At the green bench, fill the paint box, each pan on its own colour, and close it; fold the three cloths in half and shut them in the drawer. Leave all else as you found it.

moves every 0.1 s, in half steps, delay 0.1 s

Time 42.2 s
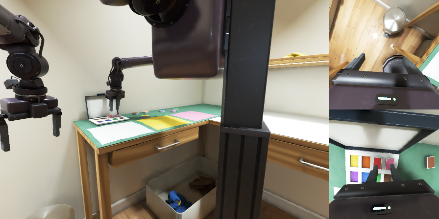C510 R416543491481597516557497582035e501462493 L402542355484598508543500590110e434465280

R538498529502464497500
R537498531500464496500
R538498529500464496500
R538498529502464497500
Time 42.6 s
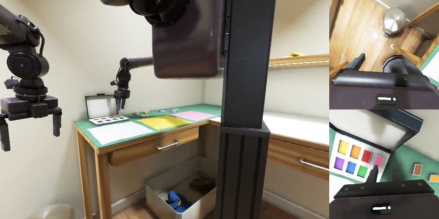C510 R424543498480597512531495595035e510460498 L402542355484598508543500590110e434465280

R538498529502464497500
R538500529503466495500
R538500529503466495500e523488508
R538498529500464496500e523486508
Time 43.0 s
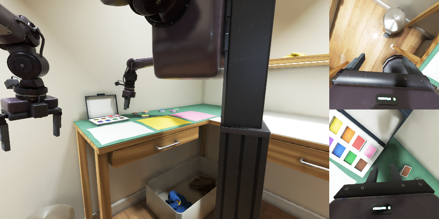C510 R432543504481598508504492600035e518459501 L402542355484598508543500590110e434465280

R538498529500464496500
R538498529502464497500
R538496529502464497500 L501498498
R538498529502464494500
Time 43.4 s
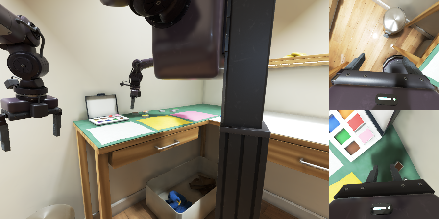C510 R441543511482598504476492597035e525456502 L402542355484598508543500590110e434466280

R538500529503464495500
R538498529502464497500
R540498530502466497500
R540498530503466495500
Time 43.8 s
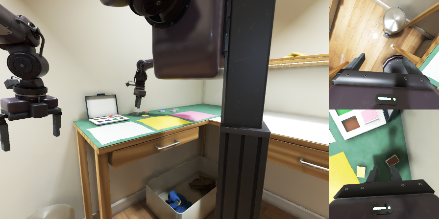C510 R449543518485599500450492586035e530455503 L402542355484598508543500590110e434465280

R538498529502464494500
R535500534502464497500
R535504539504464498500
R527510543504468498500
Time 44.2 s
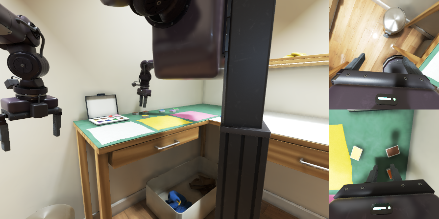C510 R457543525488599498428493569035e533454504 L402542355484598508543500590110e434465280

R519512545503474499500
R511510538503482499500e482496495
R507506526502486501500
R504502512502492501500
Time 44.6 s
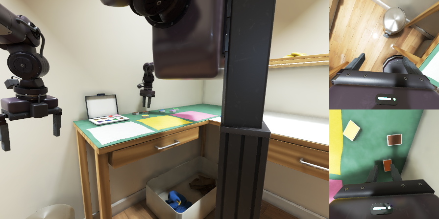C510 R461546535489599498416492553035e532454504 L402542355484598507543500590110e434465280

hold
hold
hold
hold
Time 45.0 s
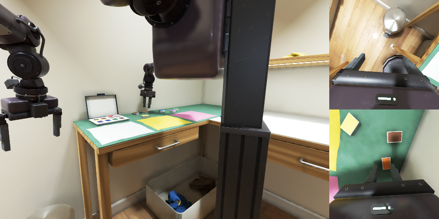C510 R462546537489599498414492550035e531454504 L402542355484598508543500590110e434465280

R499498497
R499498494
R500498496
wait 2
R500504500500500500511
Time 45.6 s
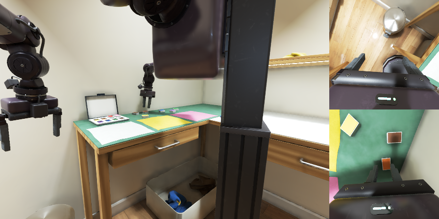C510 R461546536489599498414491550035e531454504 L402542355484598508543500590110e434465280

R498510503
R494518506
R491522506
R495524504
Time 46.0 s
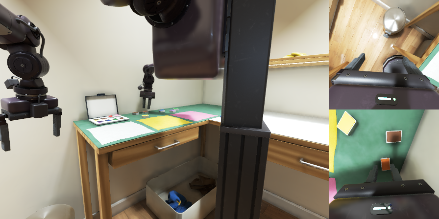C510 R461549537489599498414492550042e529455503 L402542355484598508543500590110e434465280

R500526500
R501520498502502501500
R501514498
R501506498
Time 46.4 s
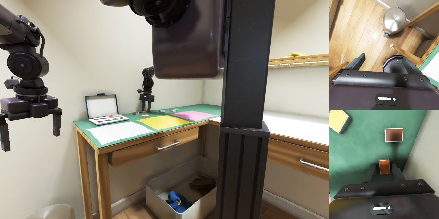C510 R460555538489599498414492550046e526457503 L402542355484598508543500590110e434465280

hold
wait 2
R501498498500500500494
hold
hold
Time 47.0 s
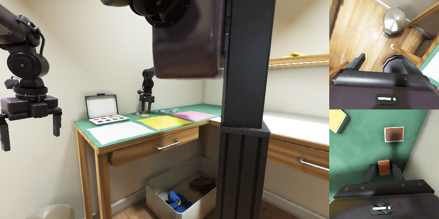C510 R460556538489599499414491551046e526458503 L402542355484598508543500590110e434465280

hold
R502496497500500500494
hold
R501498498500500500494
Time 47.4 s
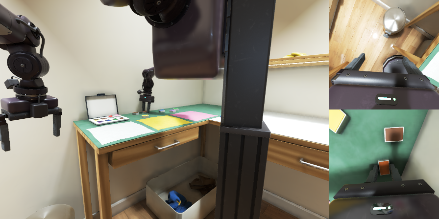C510 R460556538489599499414491551034e526458503 L402542355484598508543500590110e434465280

hold
R501498498500500500494
hold
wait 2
R502484497
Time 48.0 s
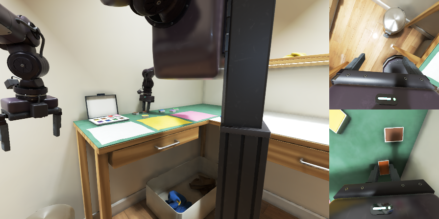C510 R460555538489599498414492551030e526458503 L402542355484598508543500590110e434465280

R505468496
R505452492
R506446487500504500500
R500456481500516500500
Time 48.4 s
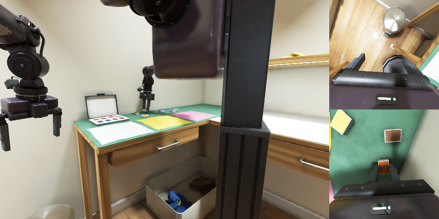C510 R460550538489599498414491551030e529455503 L402542355484598508543500590110e434465280

R496470473497526501500
R493482467496532500500
R490490463496536500500
R490494463497536498500
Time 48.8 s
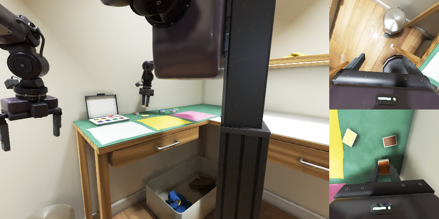C510 R459542532489599499425492565030e532454504 L402542355484598508543500590110e434465280

R489492465496536500500
R491492466496536500500
R490492463496536500500e494496498
R481494462496536500500
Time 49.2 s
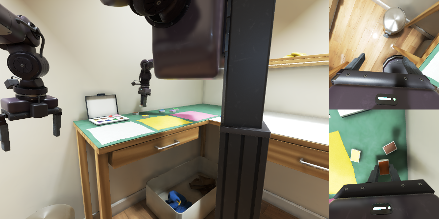C510 R457541525489599499446495584030e533454504 L402542355484598508543500590110e434465280

R471496460497536501500
R462498459498536499500
R457500459498536499500
R456500458498536499500
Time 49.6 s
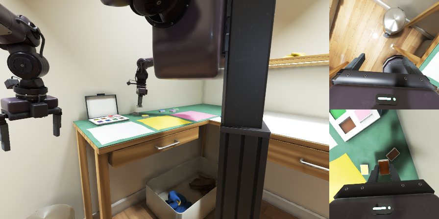C510 R450541516489599500471497596030e528455503 L402542355484598508543500590110e434465280

R456500458498536499500
R456498458500536500500
R456500458500538500500
R456500458498538499500
